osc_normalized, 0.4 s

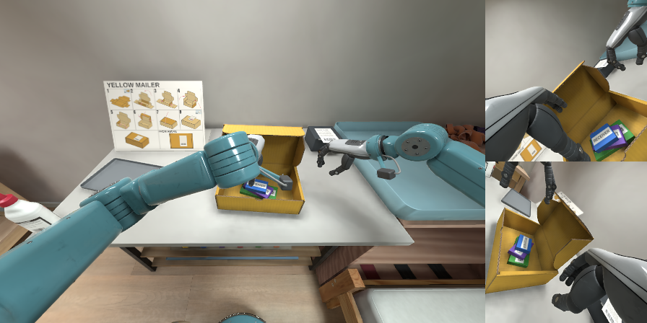R 513 -275 1060, 15 12 -98, 77 61 19, 26, tips 15 24 124, 21 65 125, 4 66 125. L 462 -34 1119, 30 -7 -95, -93 20 -31, 92, tips 15 7 125, 21 -100 125, 4 -100 126. Base. Head 0 42. Camera 133 0 1428, 74 0 -67, 0 -100 0

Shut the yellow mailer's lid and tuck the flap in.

[0.116, 0.072, -0.032, 0.001, -0.007, 0.089, 0.75, -0.001, 0.037, 0.000, 0.000, -0.038, 0.001, 0.000, -0.031, 0.000, 0.199, -0.017, 0.341, 0.030, 0.113, 0.002, -0.91, 0.000, 0.000, 0.000, 0.000, 0.000, 0.000, 0.000, 0.000, 0.000, 0.000, 0.000, 0.000, 0.000, 0.000]
